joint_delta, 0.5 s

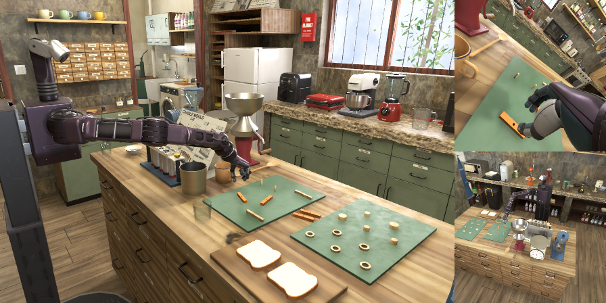R joints 92 48 -114 59 84 -38 33, 644 -376 1000, -1 1 -100, 98 -22 -1, 27, tips 12 19 105, 20 59 105, 5 59 106, -8 34 55, -18 33 50. Torso joints 752. Base. Camera -87 -1324 1537, 54 77 -33, 82 -58 -1

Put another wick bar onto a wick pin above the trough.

R428459497406518557494501t500500500i500501500m500500500r500500500l500500500 B500500500
